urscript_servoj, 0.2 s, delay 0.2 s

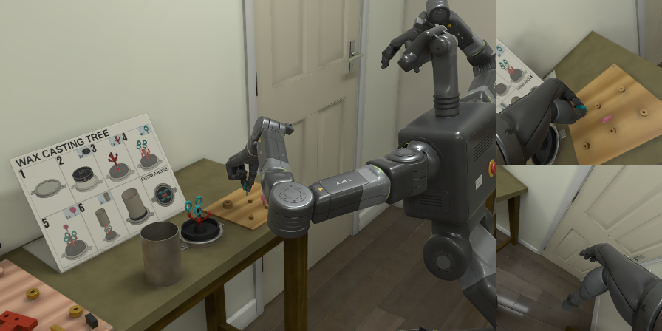R joints 156 79 -91 115 -78 105 -143, 346 -366 281, 0 0 -100, 100 0 0, 96, tips 15 -12 123, 21 106 124, 4 106 125, -13 107 122, -28 104 102. L joints 93 70 -71 119 70 -76 44, 493 294 65, 0 0 -100, -100 8 0, 0, tips 15 -40 125, 16 -53 126, 6 -44 71, -10 -40 63, -21 -39 56. Torso joints 192. Base. Camera -438 1416 787, 58 -70 -41, -78 -62 -4
servoj([2.7143, 1.3857, -1.5858, 2.0075, -1.3684, 1.8382, -2.4920]) # right
rq_move(0) # right
set_thumb([0.015, -0.012, 0.123]) # right
set_index([0.021, 0.106, 0.124]) # right
set_middle([0.004, 0.106, 0.125]) # right
set_ring([-0.013, 0.107, 0.122]) # right
set_little([-0.028, 0.104, 0.102]) # right
servoj([1.6298, 1.2296, -1.2436, 2.0738, 1.2164, -1.3231, 0.7712]) # left
rq_move(255) # left
set_thumb([0.015, -0.040, 0.125]) # left
set_index([0.016, -0.053, 0.126]) # left
set_middle([0.006, -0.044, 0.071]) # left
set_ring([-0.010, -0.040, 0.063]) # left
set_little([-0.021, -0.039, 0.056]) # left
set_torso([0.192])
set_base([0.000, 0.000, 0.0000])

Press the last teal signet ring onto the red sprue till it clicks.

servoj([1.6337, 1.2901, -1.2213, 2.0446, 1.2617, -1.3150, 0.6979]) # left
set_thumb([0.015, -0.044, 0.124]) # left
set_index([0.017, -0.050, 0.125]) # left
set_ring([-0.010, -0.041, 0.062]) # left
set_little([-0.021, -0.039, 0.057]) # left
set_base([0.000, 0.000, -0.0001])
